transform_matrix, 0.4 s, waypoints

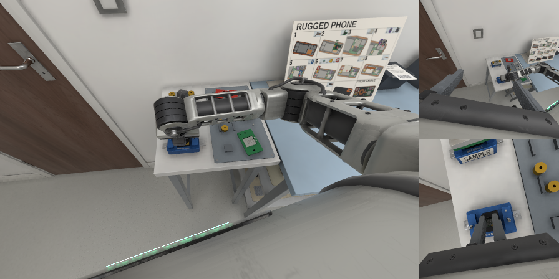R 418 -22 909, 39 -5 -92, -20 -98 -3, 15. L 259 258 1410, 71 -40 -58, -55 -83 -10, 110. Base. Head -17 56. Camera 108 -21 1330, 53 -17 -83, -30 -95 0
right matrix: 0.900 -0.196 0.390 0.418 -0.190 -0.980 -0.054 -0.022 0.393 -0.026 -0.919 0.909; gripper: 0.015
left matrix: 0.439 -0.550 0.710 0.259 -0.392 -0.829 -0.399 0.258 0.808 -0.103 -0.580 1.410; gripper: 0.110
base: 0.000 0.000 0.000
head: -0.302 0.979

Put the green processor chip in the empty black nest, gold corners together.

right matrix: 0.900 -0.195 0.390 0.418 -0.190 -0.980 -0.054 -0.022 0.393 -0.026 -0.919 0.905; gripper: 0.012
left matrix: 0.439 -0.550 0.710 0.258 -0.392 -0.829 -0.399 0.258 0.809 -0.103 -0.579 1.410
